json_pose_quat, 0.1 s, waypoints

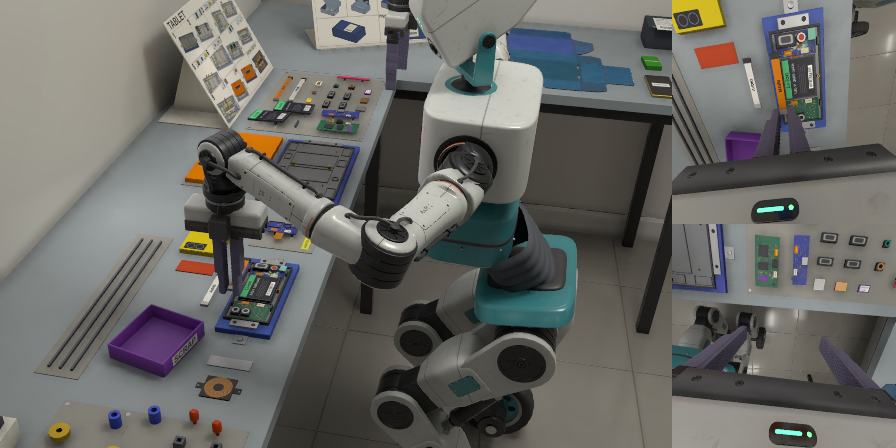R 285 -360 964, 0 0 -100, 0 -100 0, 128. L 402 463 879, 0 0 -100, -100 -6 0, 13. Base. Camera -58 1503 1726, 21 -82 -54, -96 -26 2
{"right": {"position": [0.285, -0.360, 0.964], "rotation": [0.000, 1.000, 0.000, 0.000], "gripper": 0.128}, "left": {"position": [0.402, 0.463, 0.879], "rotation": [0.002, -0.729, 0.684, 0.002], "gripper": 0.013}, "base": [0.000, 0.000, 0.000]}

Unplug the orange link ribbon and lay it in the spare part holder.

{"right": {"position": [0.286, -0.360, 0.964]}, "left": {"position": [0.428, 0.471, 0.883], "rotation": [0.002, -0.730, 0.683, 0.005], "gripper": 0.000}}
